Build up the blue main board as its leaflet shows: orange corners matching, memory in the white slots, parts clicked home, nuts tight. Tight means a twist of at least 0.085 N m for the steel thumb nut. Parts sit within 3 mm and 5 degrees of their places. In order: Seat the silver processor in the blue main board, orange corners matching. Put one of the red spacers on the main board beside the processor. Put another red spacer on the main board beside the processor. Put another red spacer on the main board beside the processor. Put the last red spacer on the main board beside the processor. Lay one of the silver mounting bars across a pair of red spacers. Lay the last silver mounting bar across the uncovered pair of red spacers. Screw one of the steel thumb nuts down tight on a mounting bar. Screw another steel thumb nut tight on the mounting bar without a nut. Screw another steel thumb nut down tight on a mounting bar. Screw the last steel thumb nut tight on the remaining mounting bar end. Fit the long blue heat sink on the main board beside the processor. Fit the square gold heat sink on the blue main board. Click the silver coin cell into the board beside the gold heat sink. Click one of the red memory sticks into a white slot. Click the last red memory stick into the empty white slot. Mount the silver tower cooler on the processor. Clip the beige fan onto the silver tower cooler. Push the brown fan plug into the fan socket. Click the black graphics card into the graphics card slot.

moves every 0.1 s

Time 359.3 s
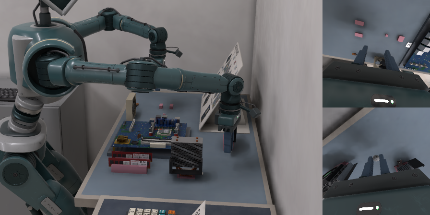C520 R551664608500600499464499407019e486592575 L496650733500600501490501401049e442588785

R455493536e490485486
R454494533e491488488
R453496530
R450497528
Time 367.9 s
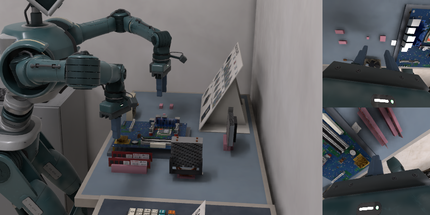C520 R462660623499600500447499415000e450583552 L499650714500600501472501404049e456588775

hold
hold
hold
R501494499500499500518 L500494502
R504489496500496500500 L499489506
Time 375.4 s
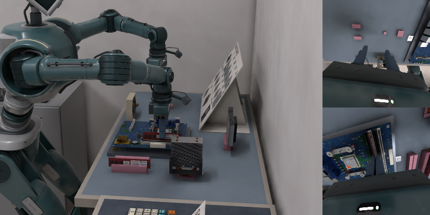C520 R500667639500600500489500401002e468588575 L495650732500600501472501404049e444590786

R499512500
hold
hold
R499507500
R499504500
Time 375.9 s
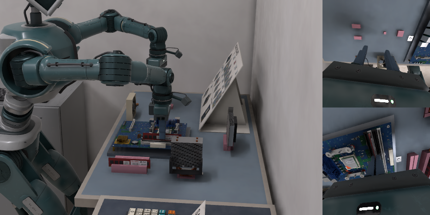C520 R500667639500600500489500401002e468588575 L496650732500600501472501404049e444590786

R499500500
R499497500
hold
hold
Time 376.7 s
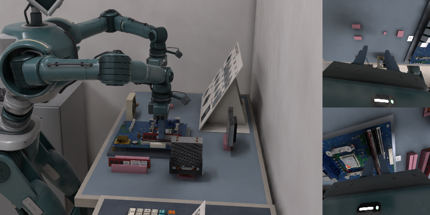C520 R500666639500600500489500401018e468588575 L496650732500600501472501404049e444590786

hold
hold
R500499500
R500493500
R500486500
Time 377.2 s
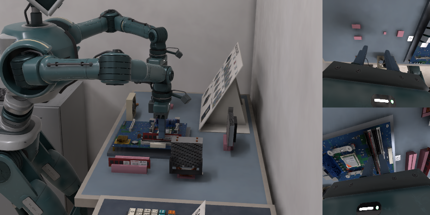C520 R500664639499600500489500401018e468587575 L496650732500600501472501404049e444590786

R498482497
R494482491
R486488478
R477495466e478492469
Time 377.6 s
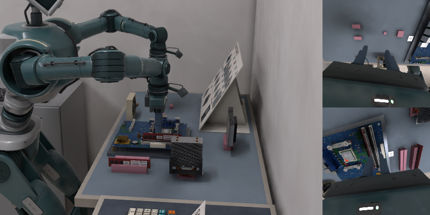C520 R496658632500600500490500401018e464584569 L496650733500600501472501404049e444590786

R472500458e471496462
R471501456
R471503456
R470504456499500501500
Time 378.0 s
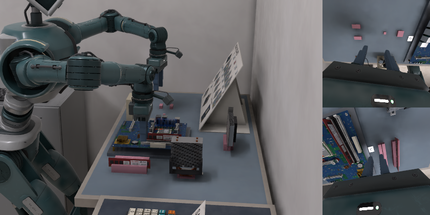C520 R483659614500600500489500401018e450584552 L496650732500600501472501404049e444590786

R472505457
R475506462
R483508474
R490508485
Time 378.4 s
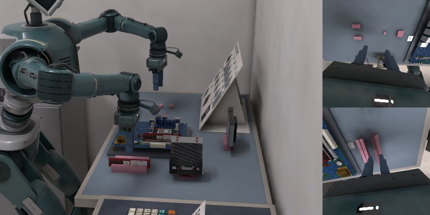C520 R474661600499600500489500401018e434589540 L496650732500600501472501404049e444590786

R496506494
hold
hold
hold
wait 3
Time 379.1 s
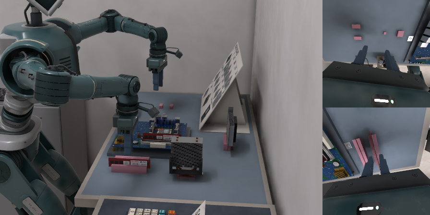C520 R474662599499600500489499401018e433590539 L496650732500600501472501404049e444590786

R501506500
R502513500
R501518500
R501518500e504501501
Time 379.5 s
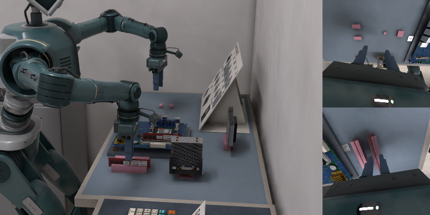C520 R474668599499600500489499401018e434591540 L496650732500600501472501404049e444590786

R500514500
R500510500
R500506500
hold
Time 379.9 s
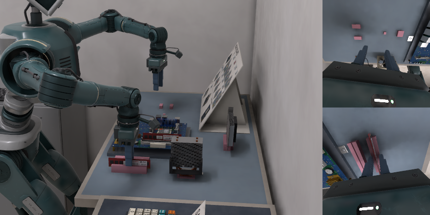C520 R474672599499600500489499401018e435592540 L496650732500600501472501404049e444590786

hold
hold
R500499500500500500482
hold
R500500500
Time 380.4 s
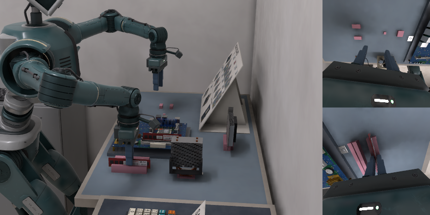C520 R474672599499600500489499401004e435592540 L496650732500600501472501404049e444590786

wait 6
R500501499
hold
hold
R500494499
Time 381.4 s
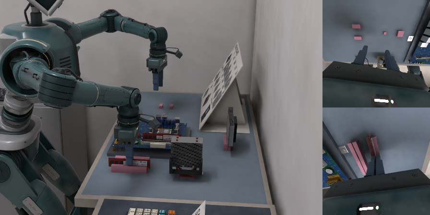C520 R474672599499600500490500401002e435592540 L496650732500600501472501404049e444590786

R501486501
R508480510
R515480521
R524483533
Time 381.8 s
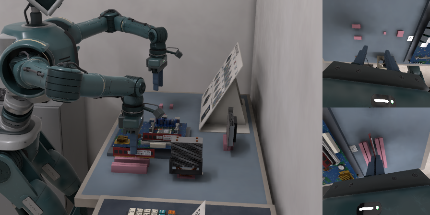C520 R479664605499600499489499401002e439589543 L496650732500600501472501404049e444590786

R529486541
R532490545e542488537
R533492545e539490540
R531496543e533497538
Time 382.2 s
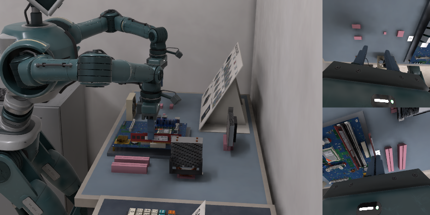C520 R492660624498600499489499401002e457584558 L496650732500600501472501404049e444590786

R528500539e528499537
R519505527
R510509514501500499500
R504507504
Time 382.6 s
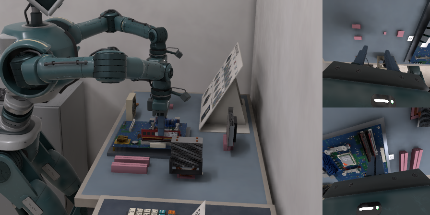C520 R499662634499600500489500401002e465585570 L496650732500600501472501404049e444590786

hold
hold
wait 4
R500503500
R500506500
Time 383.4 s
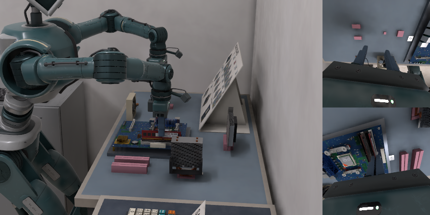C520 R499663634499600500489500401002e465585570 L496650732500600501472501404049e444590786

R500507500
R501506500
hold
hold
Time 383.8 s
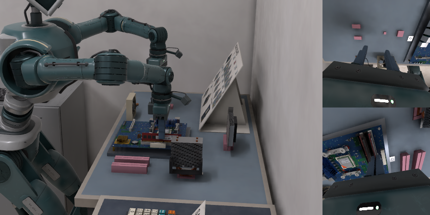C520 R500665634499600500489500401002e466587571 L496650732500600501472501404049e444590786

hold
R500505500
R500508500
R500509499
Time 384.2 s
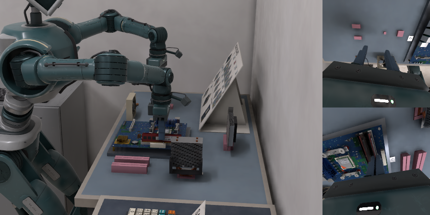C520 R500666634500600500489500401002e466587571 L496649732500600501472501404049e444590786

R500511499
R500513499
R500515499
hold
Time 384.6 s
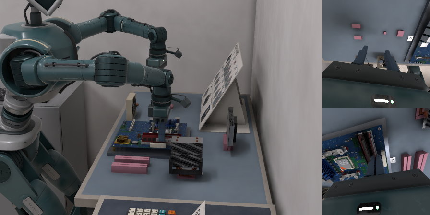C520 R500667634500600500489500401002e466588571 L495649732500600501472501404049e444590786

hold
R500508499
R500504499
R499501499
R499498500
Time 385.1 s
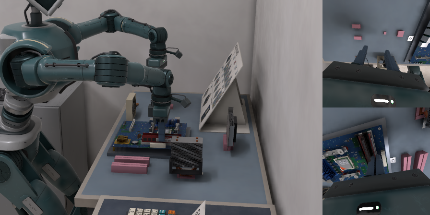C520 R500667634500600500489500401002e466588571 L496650732500600501472501404049e444590786

R500497500
hold
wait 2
R499497500500500500511
hold
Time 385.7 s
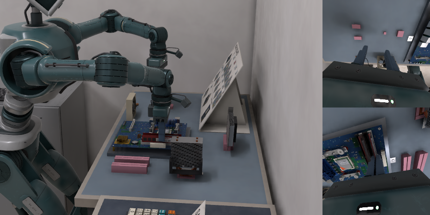C520 R500667634500600500489500401006e466588571 L496650732500600501472501404049e444590786

hold
R500501499
hold
hold
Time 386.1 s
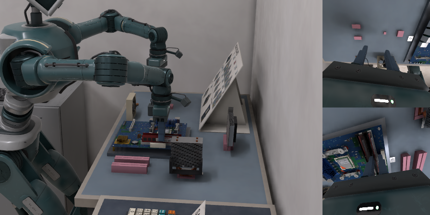C520 R500666633499600500489500401013e466587570 L496650732500600501472501404049e444590786

R500496500
R500490500
R501483499
R501480497
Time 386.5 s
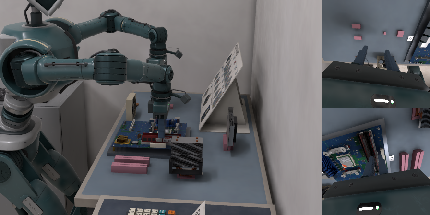C520 R500662633499600500489500401013e465586570 L496650732500600501472501404049e444590786

R505477488
R512475475
R518474463
R519476458e485491483
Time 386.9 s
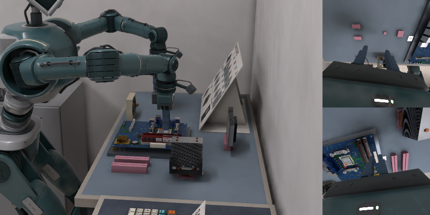C520 R504652624499600500489500401013e461582564 L496650732500600501472501404049e444590786

R520478457
R521481456499500500500
R521486455
R520490457
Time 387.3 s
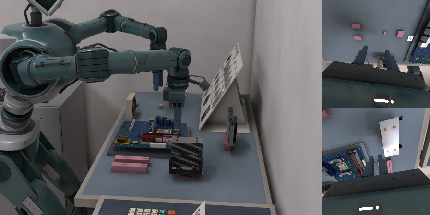C520 R513644605499600500490500401013e455581558 L496650732500600501472501404049e444590786

R516495465
R510502478
R505505488
R502503496
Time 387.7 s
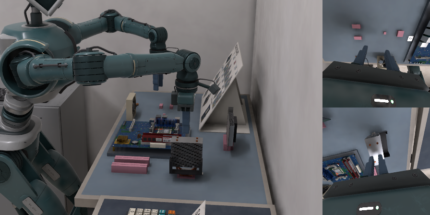C520 R518643594499600500490500401013e454582556 L496650732500600501472501404049e444590786

hold
hold
hold
hold
R501499501
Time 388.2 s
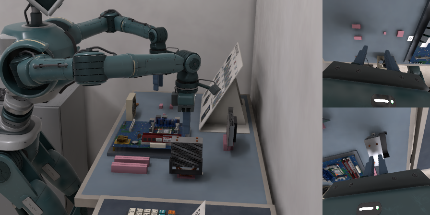C520 R518643594499600500489500401013e454582556 L496650732500600501472501404049e444590786

hold
hold
hold
R500500500500500500540
R500500500500500500540
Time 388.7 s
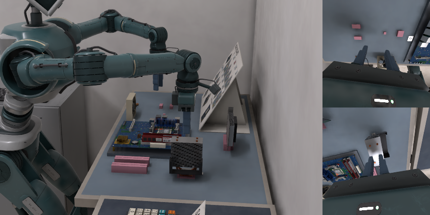C520 R519643594499600500490499401020e454582556 L496650732500600501472501404049e444590786

R500500500500500500540
R500500500500500500538
hold
hold
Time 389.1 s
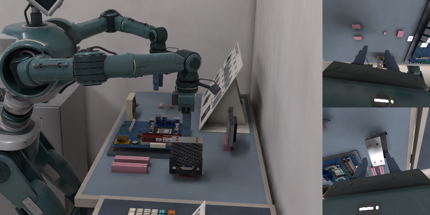C520 R519643594499600500490499401056e454582556 L496650732500600501472501404049e444590786

hold
hold
hold
hold
R501507500
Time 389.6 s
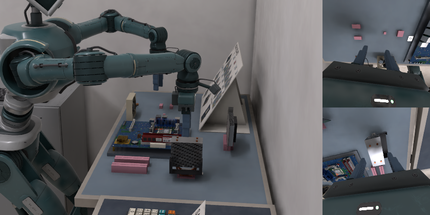C520 R519643594499600500490500401063e454582556 L496650732500600501472501404049e444590786

R502515500
R502521500
R501523500
R501523500e502506501
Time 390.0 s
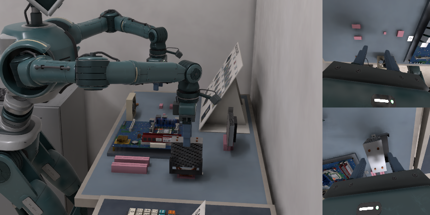C520 R519652594499600499490499401063e455585557 L496650732500600501472501404049e444590786

R500520500
R500515500
R500511500
R500506500
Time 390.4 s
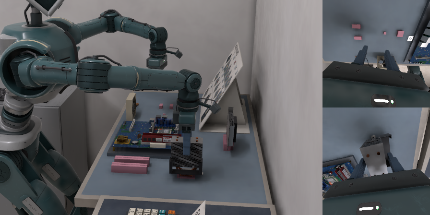C520 R519658594499600500490499401063e456588557 L496650732500600501472501404049e444590786

hold
hold
R500500500500500500460
R500500500500500500460
R500500500500500500460
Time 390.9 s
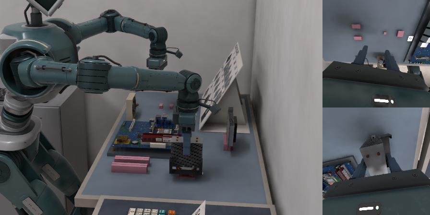C520 R519659594499600500490499401050e456588557 L496650732500600501472501404049e444590786

R500500500500500500460
R500500500500500500490
R500500500500500500490
R500500500500500500490
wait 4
R500493500
R499485502
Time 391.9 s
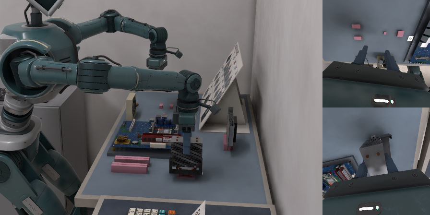C520 R519658594499600499490499401045e456588557 L496650732500600501472501404049e444590786

R498477511
R494473522
R492472533
R490473540
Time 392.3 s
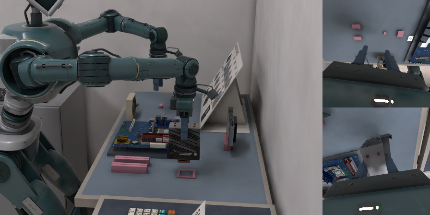C520 R517648603499600500489499401045e457583559 L496650732500600501472501404049e444590786

R489475544e510485517
R488479546e511484520
R488483547e512486523
R487486549e513489525
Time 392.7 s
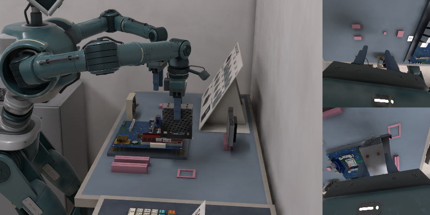C520 R512639622499600499489499401045e462577567 L496650732500600501472501404049e444590786

R488491549e513491527
R487495550
R488501550
R488505549
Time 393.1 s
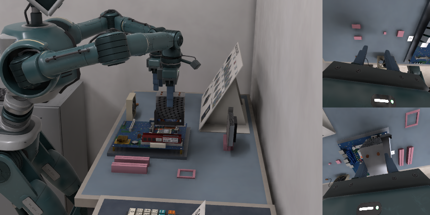C520 R507637643499600499489499401045e467574580 L496650732500600501472501404049e444590786

R489509545
R490511540501500500500
R494511525
R497511512
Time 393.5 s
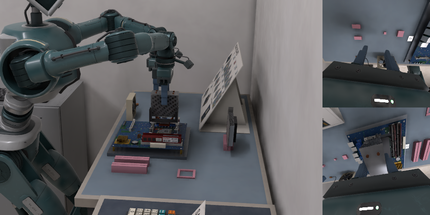C520 R503642659499600500489500401045e472576592 L496650733500600501472501404049e444590786

Re501500504
R500502501
hold
hold
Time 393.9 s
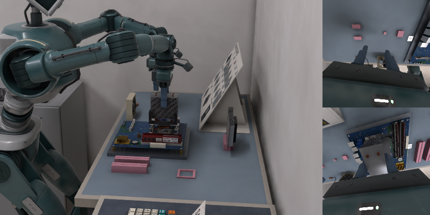C520 R502644660499600500489500401045e472576593 L496650732500600501472501404049e444590786

hold
hold
R500498499
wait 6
R499502500
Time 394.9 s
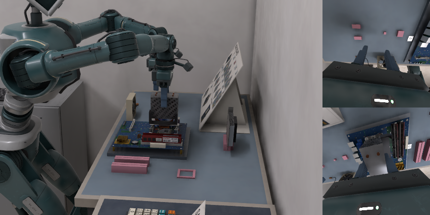C520 R502644660499600500489500401045e472576593 L496650732500600501472501404049e444590786

R499504500
R500505500
R500504500
hold
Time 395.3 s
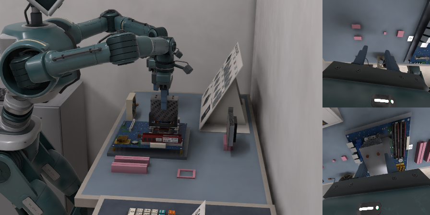C520 R502646660499600500489500401045e472577593 L496650732500600501472501404049e444590786

hold
R500499500
hold
R500500500
R500502500
R500505500
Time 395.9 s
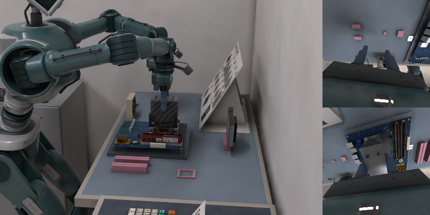C520 R502647660499600500489500401045e472578593 L496650732500600501472501404049e444590786

R500506500
R500506500
R500508499
R500510499
R500513499
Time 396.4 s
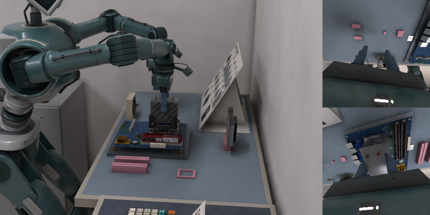C520 R502648660499600500489500401045e473579593 L495649732500600501472501404049e444590786

R500515500
hold
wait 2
R500510500
R500505500
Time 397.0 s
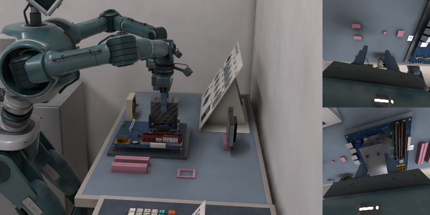C520 R502648660500600500489500401045e473579593 L495650732500600501472501404049e444590786

R500500500
R500497500
R500496500
hold
hold
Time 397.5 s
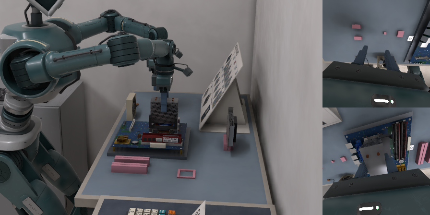C520 R502648660500600500489500401045e473579592 L496650732500600501472501404049e444590786

R500497500500500500511 L498494500500503500540
L496489499500509500540
L493490498500520500540e496493502
R499500500 L489496496500531500540
